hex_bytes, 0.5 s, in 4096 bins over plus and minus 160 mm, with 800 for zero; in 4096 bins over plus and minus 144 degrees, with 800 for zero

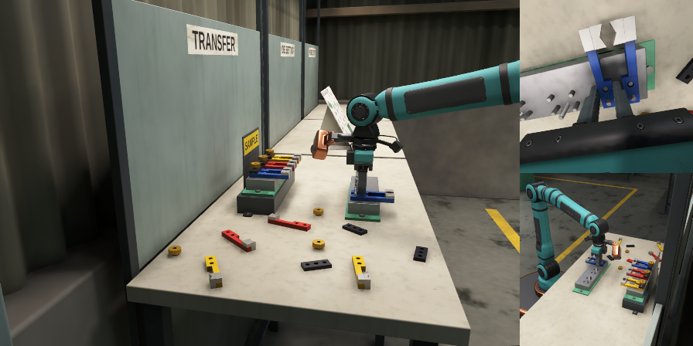R 275 353 1091, 0 100 0, -24 0 -97, 22. Base. Camera 406, 0 26 97, 100 2 0

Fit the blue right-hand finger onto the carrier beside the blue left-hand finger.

809808808800800800AAD800800800
